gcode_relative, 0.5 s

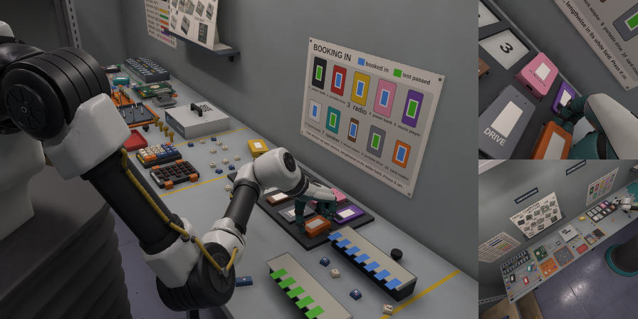R 434 -484 32, -3 -18 -98, 77 -63 9, 62, tips 15 6 124, 24 83 125, 6 83 125, -10 43 56, -22 42 51. Base. Camera -349 -548 634, 83 28 -49, 33 -95 1

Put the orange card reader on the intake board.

G91 G1 X0.2 Y0.0 Z-3.7 A5.5 B1.8 C-0.2 S47.1
